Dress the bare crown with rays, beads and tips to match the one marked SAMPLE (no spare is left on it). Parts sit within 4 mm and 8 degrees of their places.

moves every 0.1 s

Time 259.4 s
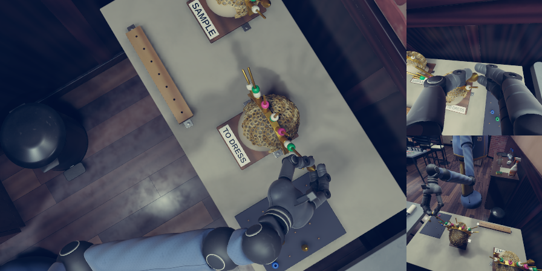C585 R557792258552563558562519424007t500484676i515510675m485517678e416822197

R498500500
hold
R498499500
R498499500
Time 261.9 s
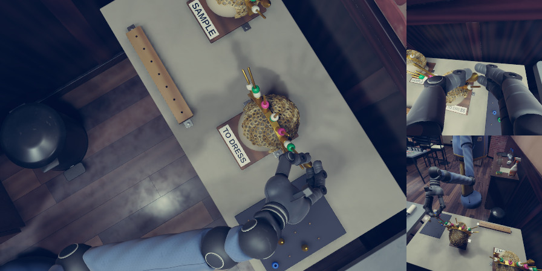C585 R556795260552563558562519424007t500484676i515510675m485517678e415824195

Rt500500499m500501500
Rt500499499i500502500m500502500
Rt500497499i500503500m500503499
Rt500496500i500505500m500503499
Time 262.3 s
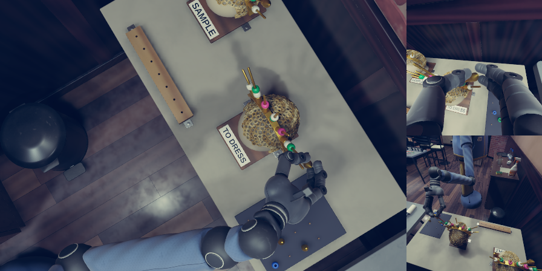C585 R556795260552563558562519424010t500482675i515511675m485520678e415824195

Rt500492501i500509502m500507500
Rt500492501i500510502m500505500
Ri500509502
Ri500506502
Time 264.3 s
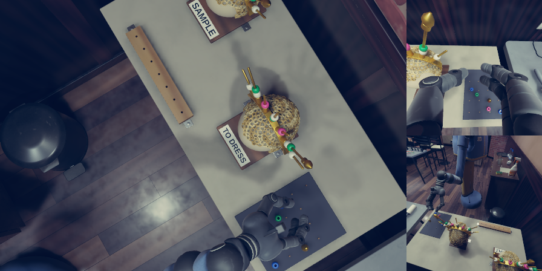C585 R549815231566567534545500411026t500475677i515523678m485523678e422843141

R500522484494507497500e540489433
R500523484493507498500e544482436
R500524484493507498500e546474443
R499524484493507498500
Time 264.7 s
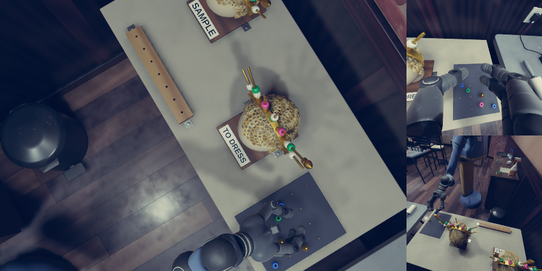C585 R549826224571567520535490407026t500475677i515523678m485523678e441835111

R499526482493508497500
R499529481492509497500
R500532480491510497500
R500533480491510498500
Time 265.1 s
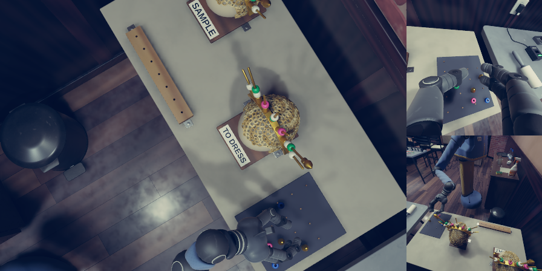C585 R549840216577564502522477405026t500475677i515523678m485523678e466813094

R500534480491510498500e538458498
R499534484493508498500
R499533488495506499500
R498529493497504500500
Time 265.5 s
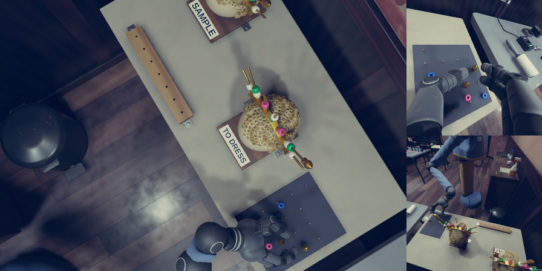C585 R550855209578561488511468406026t500475677i515523678m485523678e480797094

R498520497
R499509499
hold
hold
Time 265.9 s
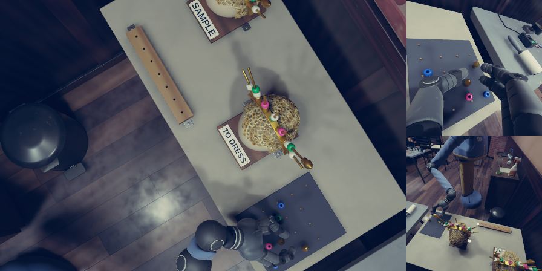C585 R550859209578561487510467406026t500475677i515523678m485523678e479798095

hold
hold
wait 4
R498497500
hold
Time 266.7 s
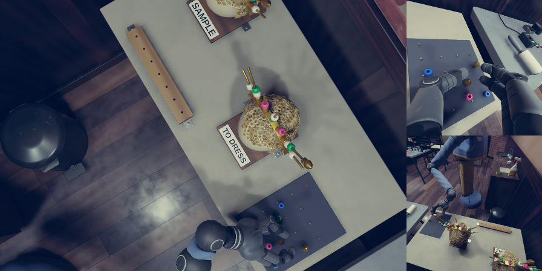C585 R550859209578562487510467406026t500475677i515523678m485523678e479799095

hold
hold
R499508499
R498518499
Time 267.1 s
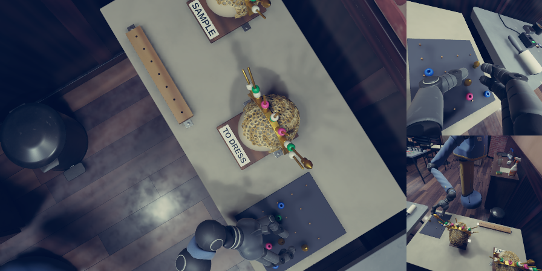C585 R550860209578562487510468406026t500475677i515523678m485523678e479799096

R498521498
R499515499500499500500
R499512499
R498509499
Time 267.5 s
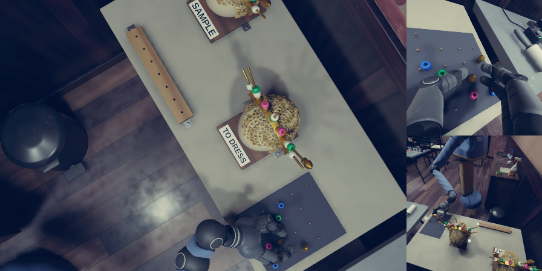C585 R549869209578562487511467406026t500475677i515523678m485523678e475804096

R499505499
hold
hold
hold
Rt500506500i500495500m500494500
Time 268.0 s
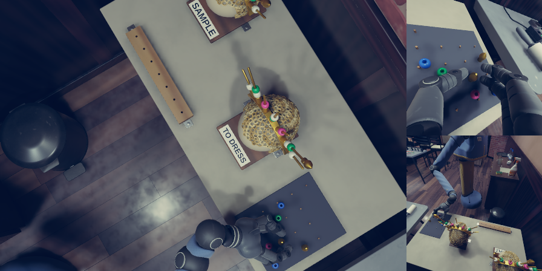C585 R549870209578562487511467406026t500475677i515523678m485523678e474805097

hold
Rt500506500i500495500m500494500
Rt500504500i500495500m500495500
Rt500504499i500497499m500497499
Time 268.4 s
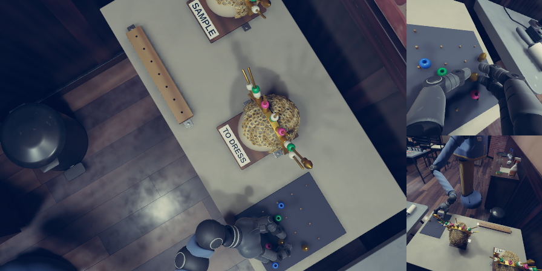C585 R549870209578562487511467406014t500481677i515518678m485518679e474805097

Rt500508497i500495498m500493497
Rt500510495i500494497m500491496
Rt500509496
R498490500t500509496i500495498m500489496
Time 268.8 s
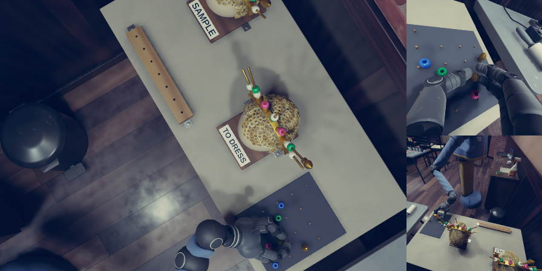C585 R549870209578562487511467406008t500484676i515512676m485518678e474805097

R498477500t500509497m500488496
R496464507499499500500i500498500
R491459519497498499500m500487496
R486460530495496498500
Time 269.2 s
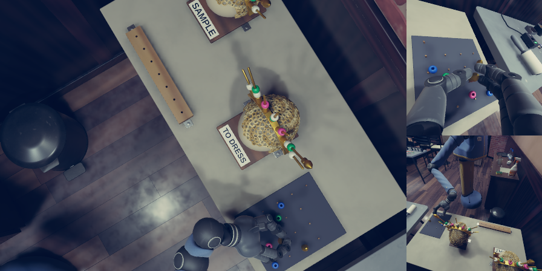C585 R547859212578561488512466407006t500485676i515509675m485519679e481797098

R482465539494495498500t500508497m500488496
R480470543493494499500t500506497i500501500m500489496e514485535
R479471545493494499500t500505498m500490497e509490536
R478471544493494499500i500502501m500491497
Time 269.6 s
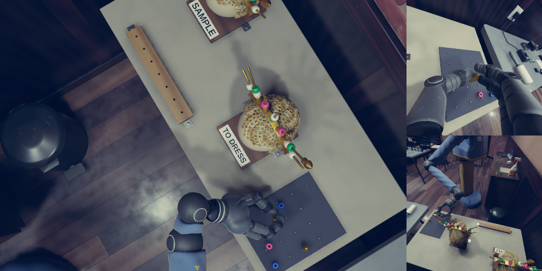C585 R540846229581557488518456412007t500484676i515509675m485518679e491785113

R478471544494494499500m500489496
R478471544494493499500
R478472544493493499500
R478471545493493499500
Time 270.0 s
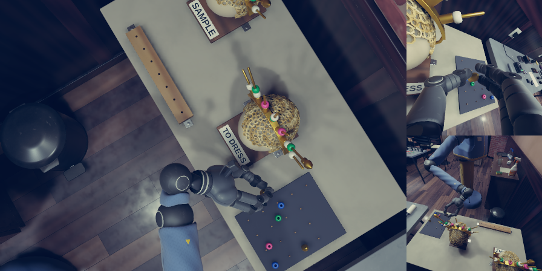C585 R532835248584554490525447419008t500484676i515511676m485518679e494779129

R479472544494494499500
R479472544494494499500
R478472543493493499500
R478472543493493499500
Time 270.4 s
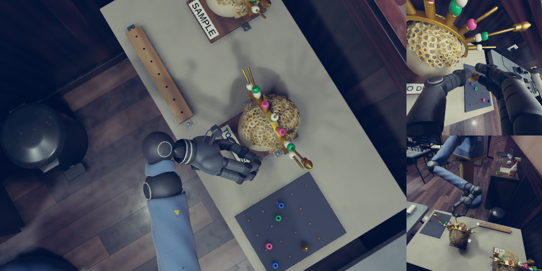C585 R524824266586551492530438427008t500484676i515511676m485518679e493777146

R478472543494493499500
R479471543494493499500t500504498i500501500m500490496
R480471542494493499500
R479472543494493499500
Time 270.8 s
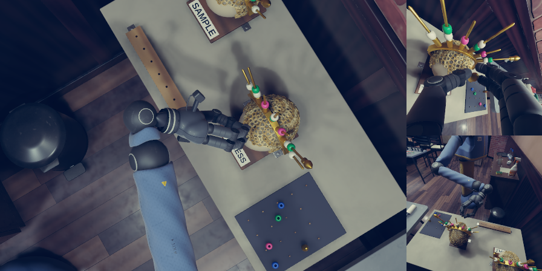C585 R515812285587549495535431437008t500483676i515511676m485518678e488777162

R478472543494493498500t500507498i500499500m500489497
R478472543493493498500t500510497i500497499m500488496
R479472542493493498500
R480473540494494499500
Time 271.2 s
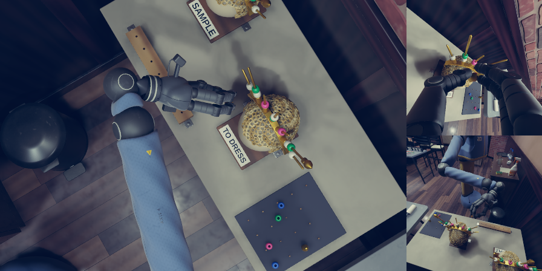C585 R507801303589546498538424448007t500484676i515509675m485518679e482774179

R481474537495494499500t500507497i500500501m500489496
R484479530496495499500t500506498i500502501m500490497
R489484521497496499500t500504499m500491497
R493490512498497499500i500503501m500492497
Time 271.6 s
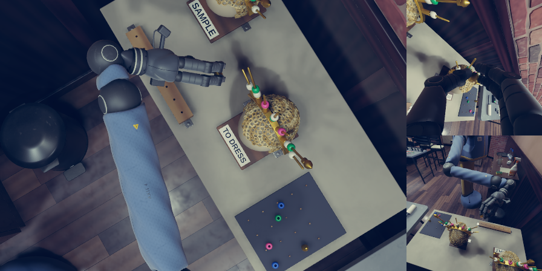C585 R501794316589545500540420455007t500484676i515510676m485518679e477772191

Rt500503499m500493497
R499497500t500503499i500503501
Rt500502499m500494498
hold
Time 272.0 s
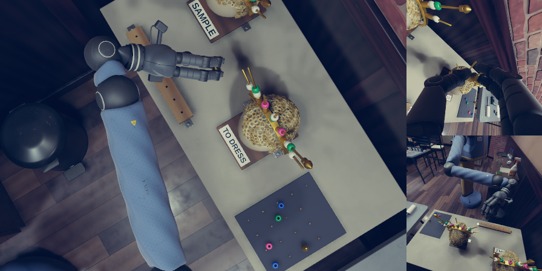C585 R500792318590544501540419457010t500482677i515513677m485517678e477771192

Rt500504498
Rt500505498i500499500m500494498
Rt500506498m500493498
Rt500506498i500498499m500492497
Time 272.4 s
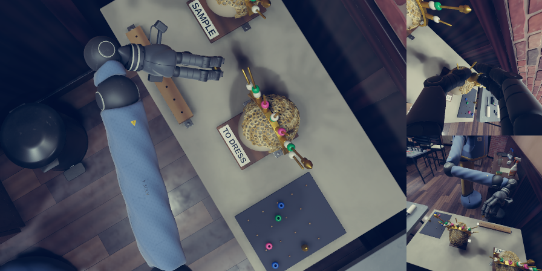C585 R500792319590544501540419457010t500483677i515513677m485517678e477771192

hold
hold
R511498503
R523498509
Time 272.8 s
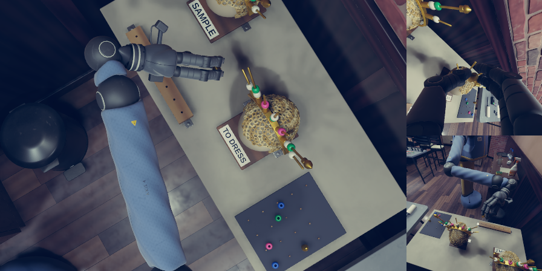C585 R502792319590544502540419457009t500483677i515512676m485517678e477771192

R532497512499500500500
R532498512
R526500508
R517501504
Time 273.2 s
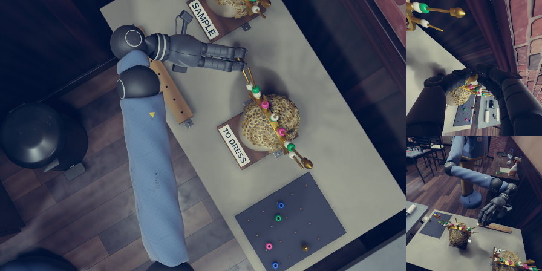C585 R515793324590544500540419458009t500483677i515512676m485517678e476768194

R508500500
R502498499500500499500
hold
hold
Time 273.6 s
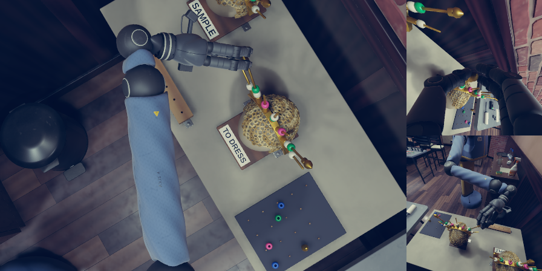C585 R517793325590544500540418458009t500483677i515512676m485517678e476768195

hold
R500500498
R501501497500499500500
R501501497
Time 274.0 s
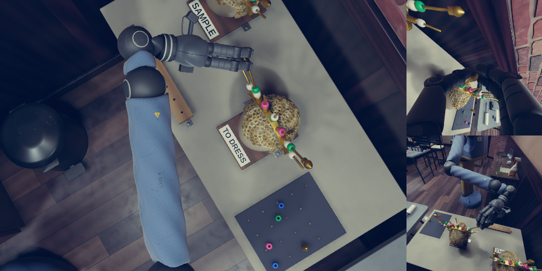C585 R518794324590544501540418458009t500483677i515512676m485517678e477768194

hold
R499499498
R499499498
R499499498
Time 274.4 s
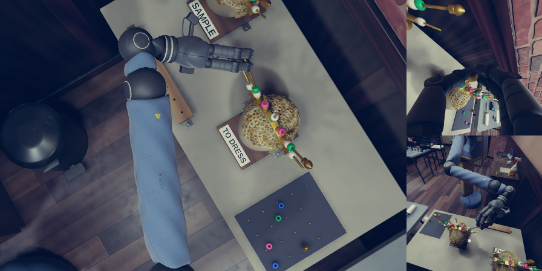C585 R518795324590544501540418458009t500483677i515512676m485517678e477769193

R499499498
R499499498
R500499498
R500500497
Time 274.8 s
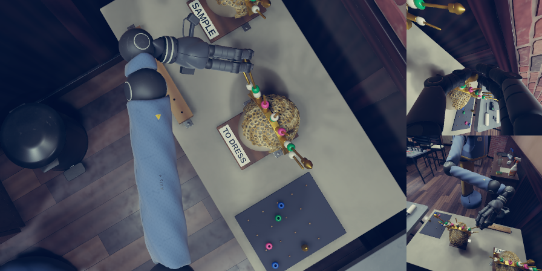C585 R518795323590544501540418458009t500483677i515512676m485517678e477769193

R500500497
R499500497
R499500497
R499500497
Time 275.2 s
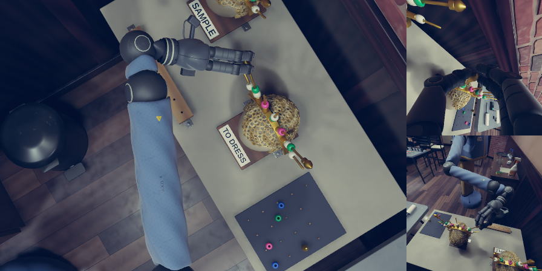C585 R518796323590544501540418458009t500483677i515512676m485517678e477769192

R500500498
R500500498
R500500498
R499500498
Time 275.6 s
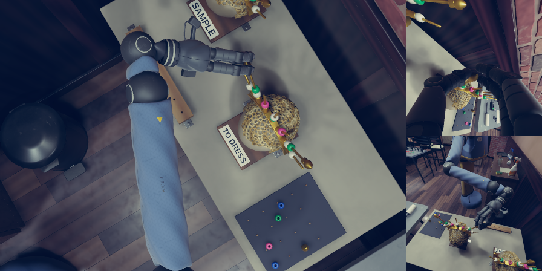C585 R519797322590544501540418458009t500483677i515512676m485517678e477769192

R499500498
R499498499
hold
hold
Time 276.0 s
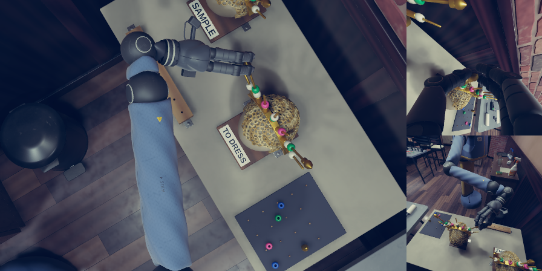C585 R519797322590544501540418458009t500483677i515512676m485518678e477769192

hold
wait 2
Rm500493498
Rt500502499m500497499
Rt500499500m500501500
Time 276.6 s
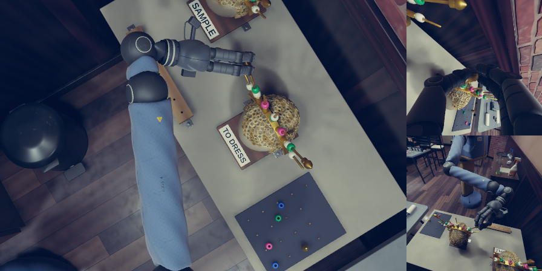C585 R519797322590544501540418458009t500483677i515512676m485518678e477769192

Rt500498500i500502500m500502500
Rt500497500i500504500m500503500
Rt500496500i500505500m500504500
Rt500492500i500510501m500507500
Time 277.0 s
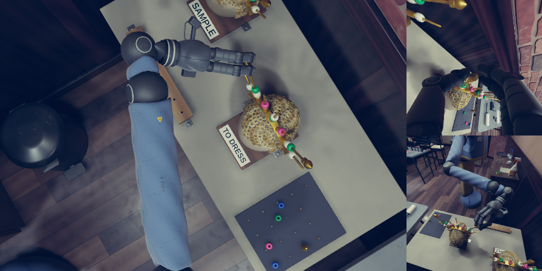C585 R519797322590544501540418458017t500479677i515516676m485522679e477769192

Ri500510501m500505500
hold
Ri500504501
Ri500502501
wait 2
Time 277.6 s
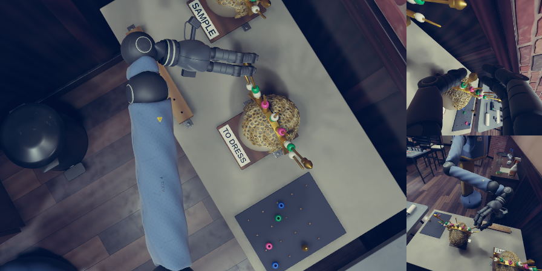C585 R519797322590544501540418458030t500473677i515525678m485526679e477769192

R487493494t500502500i500499500m500498500
R475489489t500505499i500497499m500496499
R470489483501500500500t500502499i500498499m500497499
R475492477502500501500t500499500i500499500m500499500
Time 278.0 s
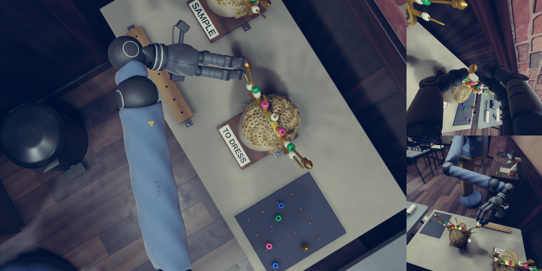C585 R511794319590544502540419458024t500476676i515523678m485523678e479770189

R492502469503500502500t500498500
R510511463504500503500
R520518459504500503500e517510457
R523520456505499503500e518505454
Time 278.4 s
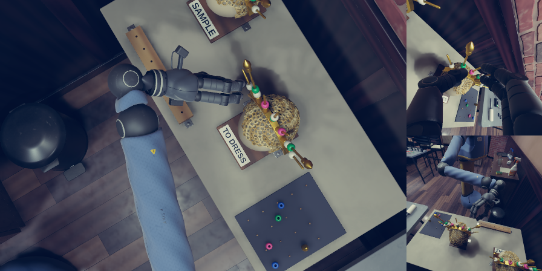C585 R512799305588547505544423454026t500475676i515523678m485524678e485774174

R522519456506499503500e517503455
R521518457505499503500e513505458
R520518460505500503500e508509462
R518516464504500503500e503514465
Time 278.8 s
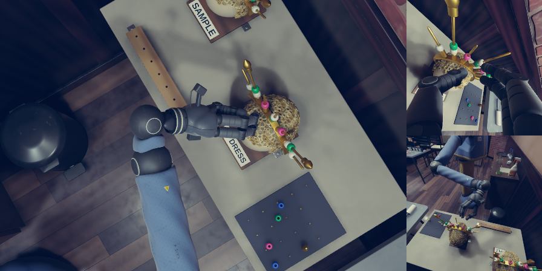C585 R521808288585552511550430449026t500475676i515523678m485524678e491775155

R516515468504500502500
R515514470504500501500
R515514469503500501500
R515514468503499502500
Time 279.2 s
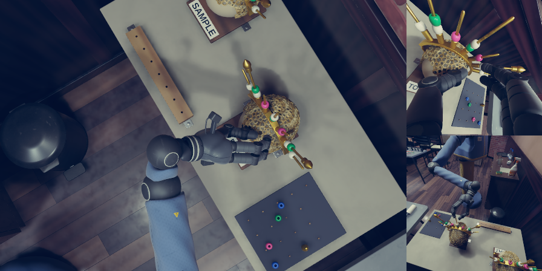C585 R527814276583554515552434446026t500475676i515523678m485524678e491782140

R516515467504499502500
R518516464505500502500
R519518461505500502500e466550455
R520520458505500503500e458554452
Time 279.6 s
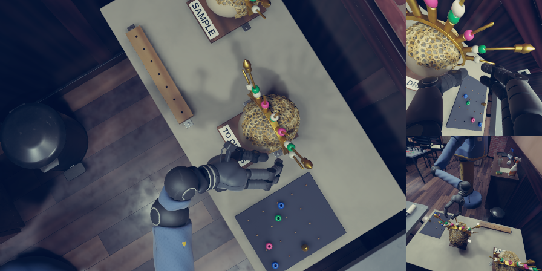C585 R536822261580557520557441443026t500475676i515523678m485524678e481800122

R521520457505499503500e453552452
R523521455506499503500e448549455
R523522454506499502500e447543460
R523523452506498503500e449537464
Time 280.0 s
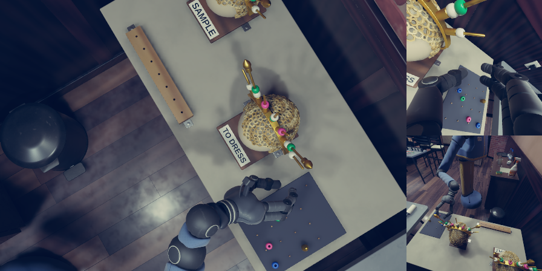C585 R546831243576559526561448439026t500475676i515523678m485524678e460820104

R523523453507498503500e448535472
R523522453507498504500e445535485
R523524452507499504500e443535496
R523522453506499504500e451528502
